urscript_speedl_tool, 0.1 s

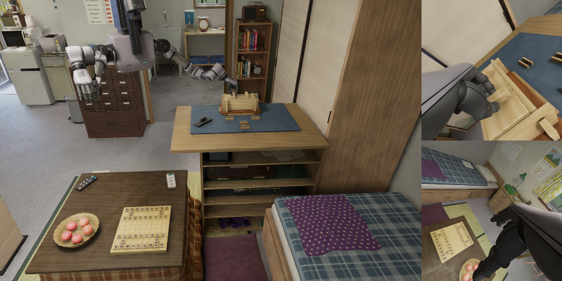R -617 523 1287, 0 100 0, 54 0 -84, 96, tips 15 -12 123, 26 105 124, 5 106 125, -16 106 122, -40 102 103. L 166 770 1921, 9 100 -1, -99 9 5, 12, tips 16 -35 124, 22 -62 126, 5 -61 125, -12 -43 56, -27 -36 55. Base. Camera 914, 0 52 85, 100 1 0

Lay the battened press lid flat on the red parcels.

speedl(in_tool([0.000, 0.000, 0.000, 0.00, 0.00, 0.00]), a=5) # right
rq_move(0) # right
set_thumb([0.000, 0.000, 0.000]) # right
set_index([0.000, 0.000, 0.000]) # right
set_middle([0.000, 0.000, 0.000]) # right
set_ring([0.000, 0.000, 0.000]) # right
set_little([0.000, 0.000, 0.000]) # right
speedl(in_tool([-0.001, 0.002, 0.028, 0.00, 0.00, 0.00]), a=5) # left
rq_move(255) # left
set_thumb([0.000, 0.000, 0.000]) # left
set_index([0.000, 0.000, 0.000]) # left
set_middle([0.000, 0.000, 0.000]) # left
set_ring([0.000, 0.000, 0.000]) # left
set_little([0.000, 0.000, 0.000]) # left
set_base([0.000, 0.000, 0.00])
